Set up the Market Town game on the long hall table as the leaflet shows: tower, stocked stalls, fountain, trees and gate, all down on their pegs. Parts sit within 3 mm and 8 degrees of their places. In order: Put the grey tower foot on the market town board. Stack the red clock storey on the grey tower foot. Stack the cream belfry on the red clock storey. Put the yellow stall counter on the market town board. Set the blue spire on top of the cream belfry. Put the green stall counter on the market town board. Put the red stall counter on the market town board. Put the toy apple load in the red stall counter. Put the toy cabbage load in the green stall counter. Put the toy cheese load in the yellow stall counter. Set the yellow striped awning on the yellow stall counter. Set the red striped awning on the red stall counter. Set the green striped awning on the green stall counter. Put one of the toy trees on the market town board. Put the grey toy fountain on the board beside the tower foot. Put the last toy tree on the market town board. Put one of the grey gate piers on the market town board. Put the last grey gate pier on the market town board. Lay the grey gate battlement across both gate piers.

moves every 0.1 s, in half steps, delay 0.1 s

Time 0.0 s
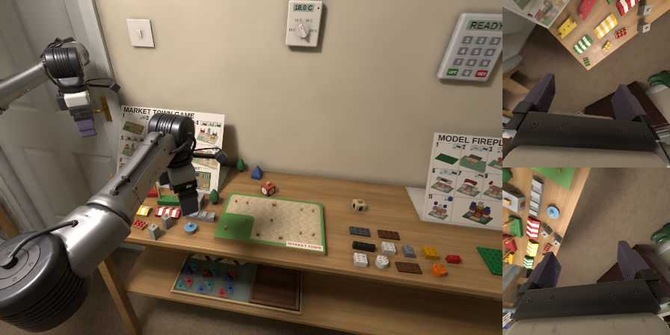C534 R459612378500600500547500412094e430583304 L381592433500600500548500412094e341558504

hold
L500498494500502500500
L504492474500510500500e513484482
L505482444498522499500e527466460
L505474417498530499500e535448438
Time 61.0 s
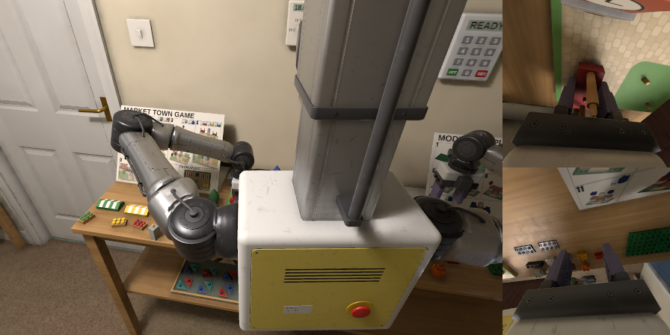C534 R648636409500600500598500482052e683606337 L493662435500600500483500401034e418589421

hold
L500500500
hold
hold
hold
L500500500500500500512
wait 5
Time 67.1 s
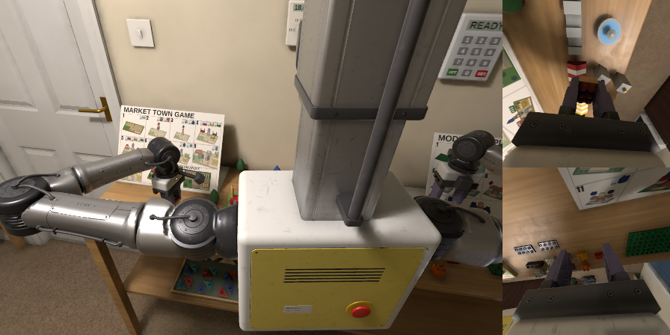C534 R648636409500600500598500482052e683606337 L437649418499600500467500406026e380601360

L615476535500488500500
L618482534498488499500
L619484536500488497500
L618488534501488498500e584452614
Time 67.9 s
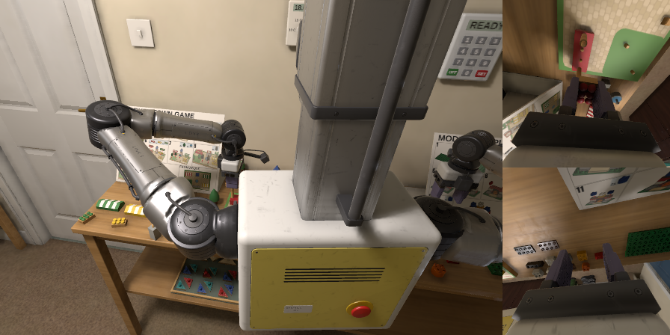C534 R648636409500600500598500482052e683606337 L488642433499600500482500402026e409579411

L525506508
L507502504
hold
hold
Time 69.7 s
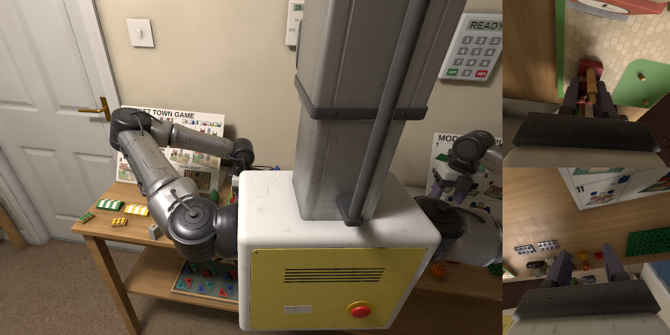C534 R648636409500600500598500482052e683606337 L494659435500600500483500401026e417587421

hold
hold
L500500500
hold
hold
hold
L500500500500500500511
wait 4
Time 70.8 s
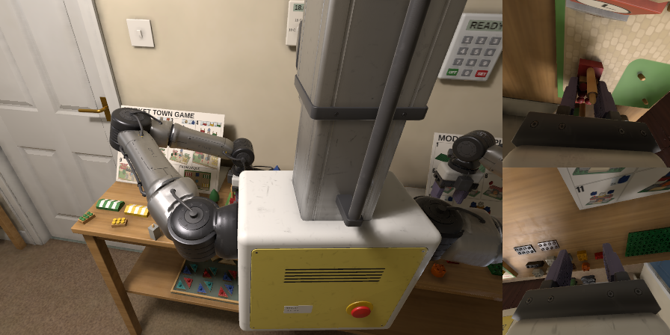C534 R648636409500600500598500482052e683606337 L494659435500600500483500401034e417587421

hold
L500494500500500500509
L500482500
L492466501500502500500
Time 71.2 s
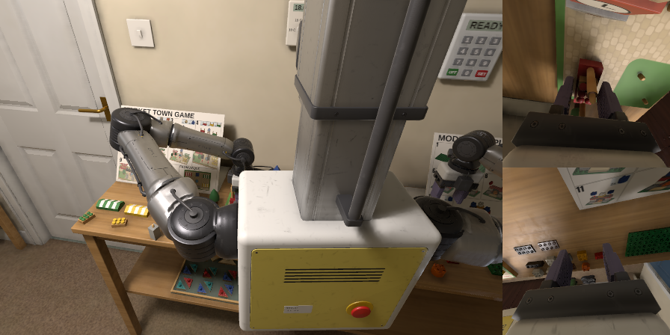C534 R648636409500600500598500482052e683606337 L494658435500600500483500401045e417587420

L471450507500504500500
L443446512500508500500
L406456518500518500500
L381472520500532500500e418508412
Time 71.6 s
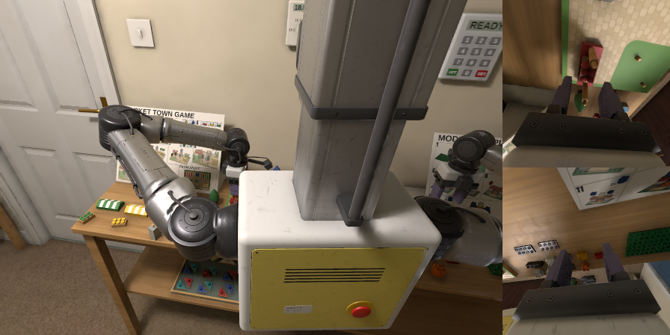C534 R648636409500600500598500482052e683606337 L487649436500600500480500402046e411583414

L372486517499546502500e419520407
L371492513499556502500e427530407
L370498508500564500500e437534404
L368504501500568500500e447536405
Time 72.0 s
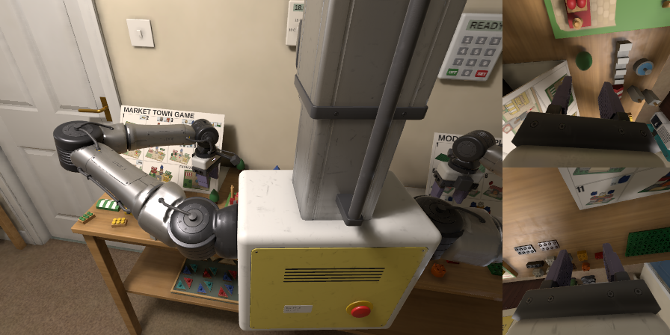C534 R648636409500600500598500482052e683606337 L464645440500600500456500410046e394587394

L366506497500568503500e454536406
L367508492502570501500e463536408
L371512488500570500500
L371514482499568502500
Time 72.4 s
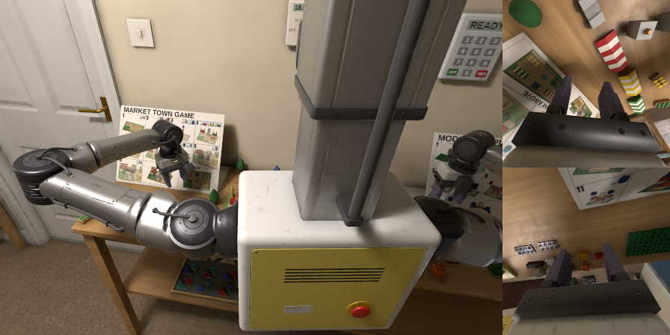C534 R648636409500600500598500482052e683606337 L433645439501600500415501448046e384595374

L370516476500568503500
L371518472502570501500
L373518468502570501500
L374520463500566503500
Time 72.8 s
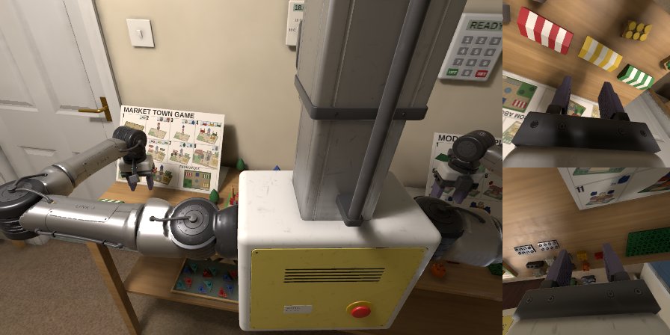C534 R648636409500600500598500482052e683606337 L405648434501600500400501496046e380603356

L376524458500558503500
L381526454499548502500e503526447
L385530453500536500500e503528453
L403530457500522500500
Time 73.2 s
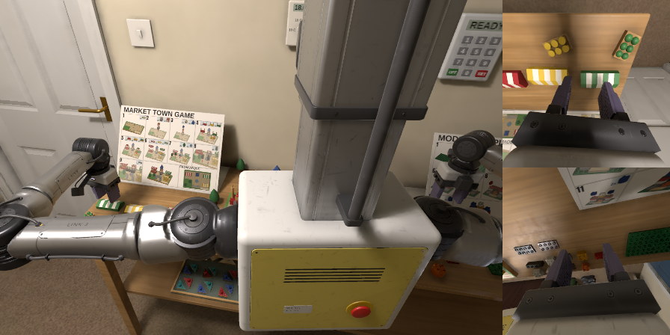C534 R648636409500600500598500482052e683606337 L379653425500600500408500539046e379609343

L431530467500512503500
L460524482
L482514493
hold
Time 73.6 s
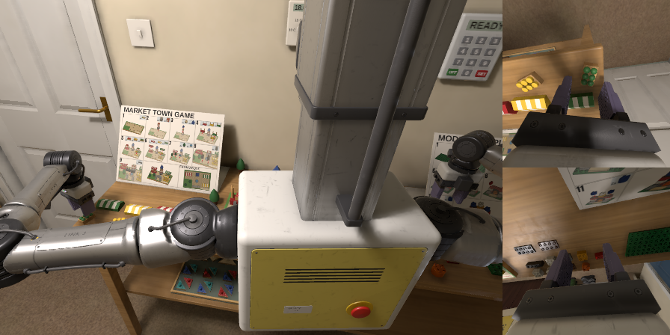C534 R648636409500600500598500482052e683606337 L363659418500600500413500549046e380612338

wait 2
L500500500
hold
L500508500
L503520500
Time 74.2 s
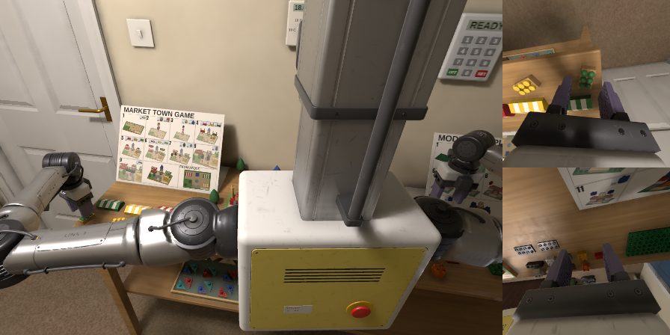C534 R648636409500600500598500482052e683606337 L363660417500600500413500549046e380612337

L503530500
L500534500500498500490
L500530500
L500524500500500500472
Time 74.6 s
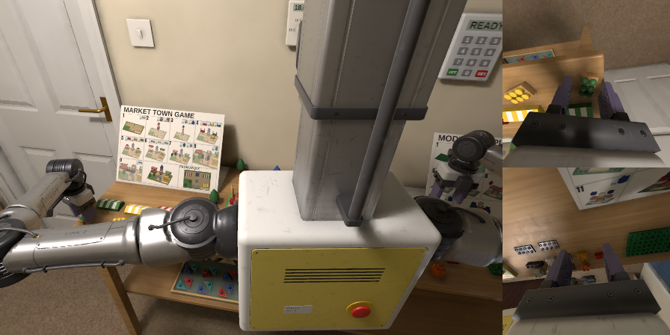C534 R648636409500600500598500482052e683606337 L363666418500600500412500548046e380612338

L500516500
hold
L500502500
hold
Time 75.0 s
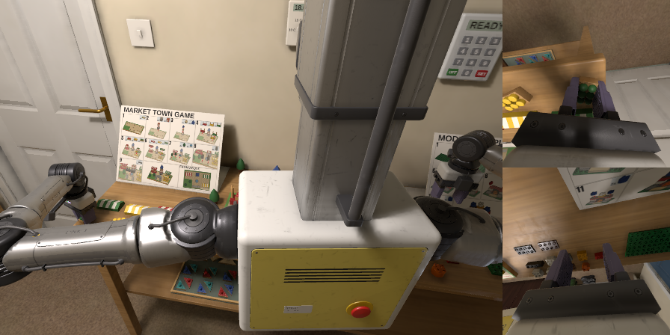C534 R648636409500600500598500482052e683606337 L363669418500600500412500548026e380611338

hold
L500482500
L506458500
L527432502500502500500
L553414503498504499500e501504496
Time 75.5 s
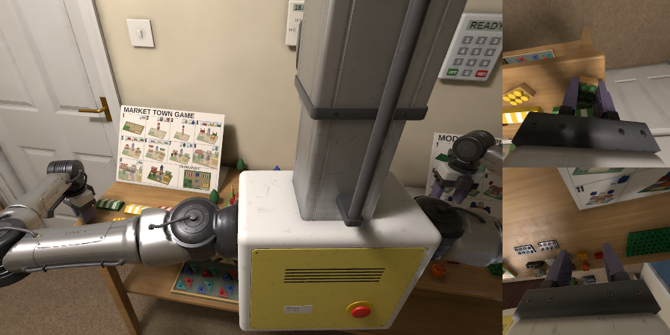C534 R648636409500600500598500482052e683606337 L363665418500600500412500548026e380611338

L578412504498508499500e500506503
L595418505500512500500
L607428504500514500500
L615434503498518499500
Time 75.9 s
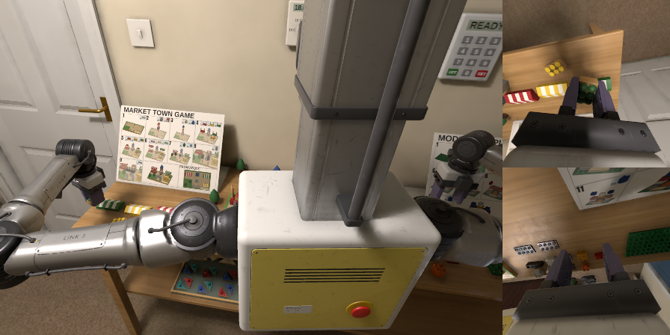C534 R648636409500600500598500482052e683606337 L379647418499600500415499553026e380612337

L620444505498522499500
L620450505498526499500
L622454504498528499500
L624456506500528497500
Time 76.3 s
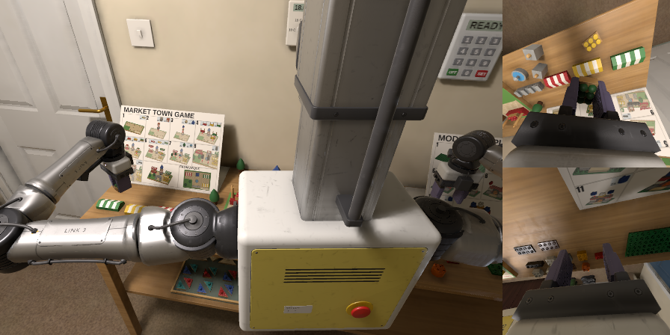C534 R648636409500600500598500482052e683606337 L400635419499600500423499564026e379608344

L627460505500530497500
L628464504498530499500e512446581
L628466504498528499500
L630468505498528499500
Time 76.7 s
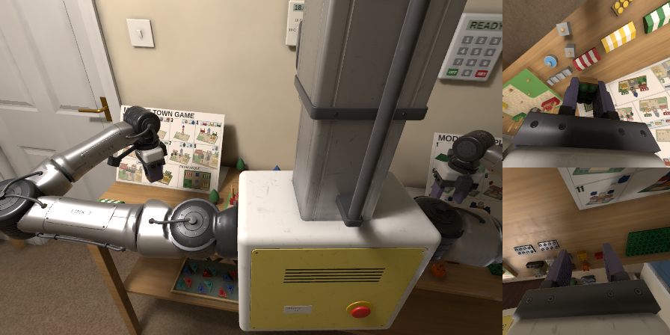C534 R648636409500600500598500482052e683606337 L430626420499600500440499580026e380599359

L630474505498530499500
L631476506500530497500
L632480505500530497500e563430608
L632484505498530499500e578426609
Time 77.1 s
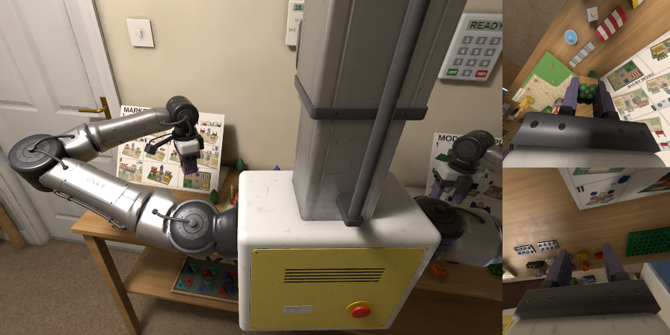C534 R648636409500600500598500482052e683606337 L457619422499600500458499591026e388584380

L632486505498528499500e588434606
L632490505500528497500e599444600
L634494503500530497500e608454595
L634500503498530499500e619462591
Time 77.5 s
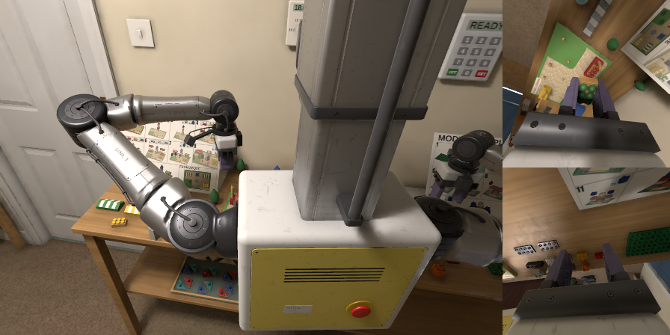C534 R648636409500600500598500482052e683606337 L485616423499600500479500598026e406570403

L634506506500528497500e622472582
L632512505500526497500e627482573
L631520504501524498500e629492565
L630530505501522498500e631504556
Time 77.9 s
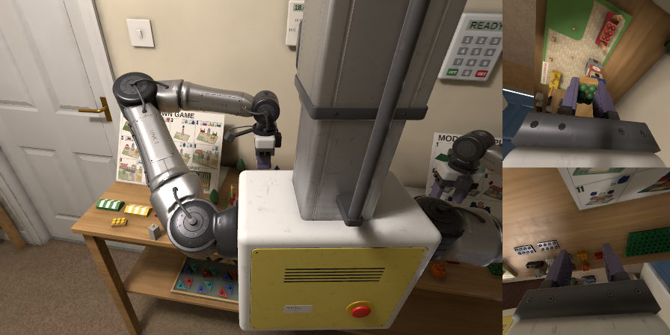C534 R648636409500600500598500482052e683606337 L513617424499600500500500600026e432563421

L625546504498518499500e629516549
L615560503498516499500
L595578502501512498500
L571590503501508498500
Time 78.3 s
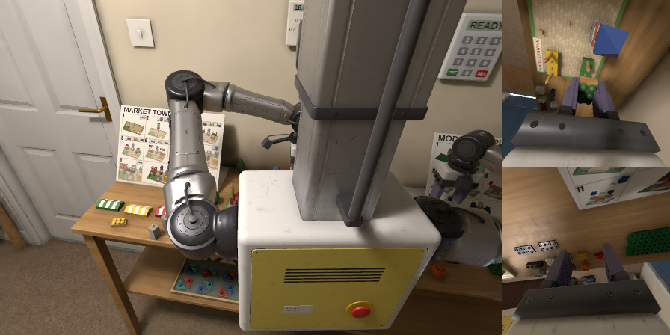C534 R648636409500600500598500482052e683606337 L539626425499600499514501599026e459566432

L541582501
L518562500
L506532500
hold
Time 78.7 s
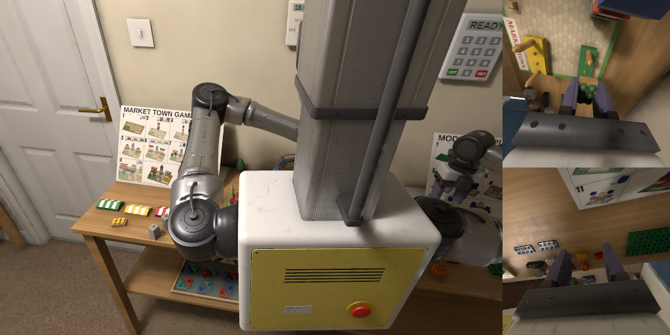C534 R648636409500600500598500482052e683606337 L549642425500600500517500599026e471575436

L500502500
hold
hold
L498504499
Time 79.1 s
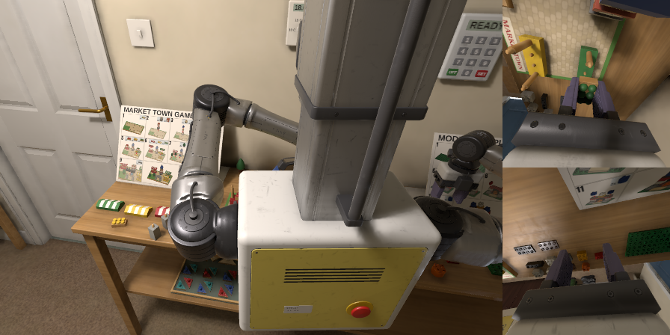C534 R648636409500600500598500482052e683606337 L549643425500600500517500599026e471576437

L498512499
L498532499
L500550500e510520506
L500556500
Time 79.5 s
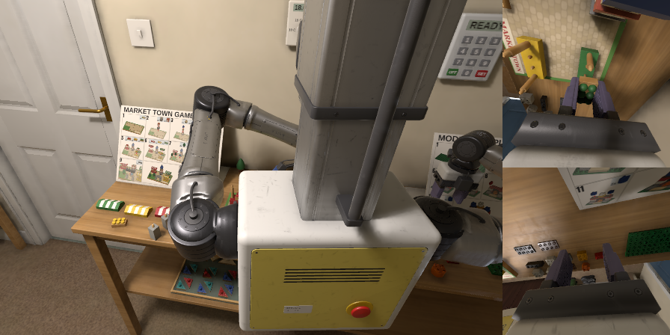C534 R648636409500600500598500482052e683606337 L549647425500600500517500599026e471578437

L500550500
L500536500
L500522500
L500514500
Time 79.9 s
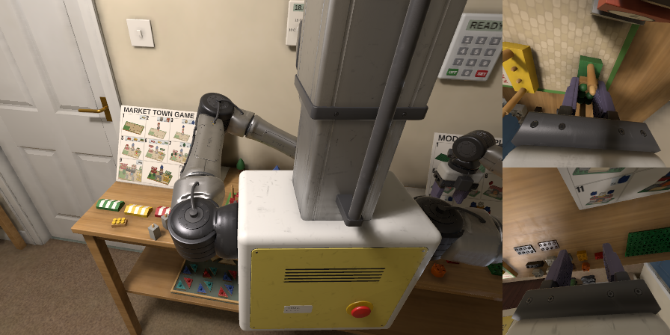C534 R648636409500600500598500482052e683606337 L549657425500600500517500599026e473583439

L500508500
L500506500
hold
hold
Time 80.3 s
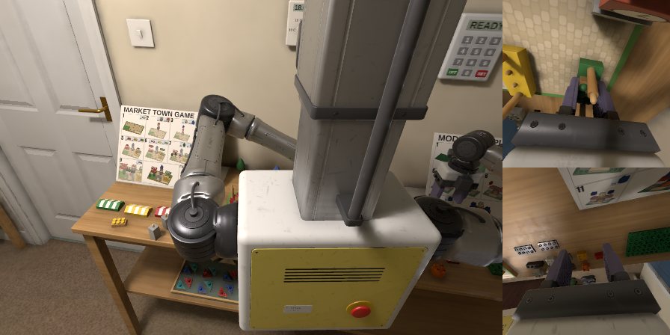C534 R648636409500600500598500482052e683606337 L549659425500600500517500599026e473584439

L500500500
hold
hold
hold
L500500500500500500511
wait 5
